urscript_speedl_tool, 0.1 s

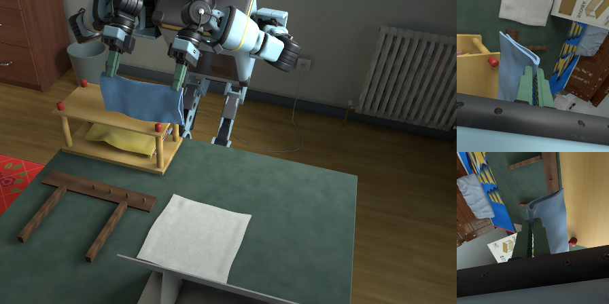R -292 654 1092, -17 77 -62, 20 64 74, 5. L -101 652 1038, -21 76 -61, -22 -64 -73, 4. Base. Camera 981, 4 65 76, 100 -7 0

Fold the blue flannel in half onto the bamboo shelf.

speedl(in_tool([0.000, 0.000, 0.000, 0.00, 0.00, 0.00]), a=5) # right
rq_move(255) # right
speedl(in_tool([0.000, 0.000, 0.000, 0.00, 0.00, 0.00]), a=5) # left
rq_move(255) # left
set_base([-0.017, -0.126, 0.00])
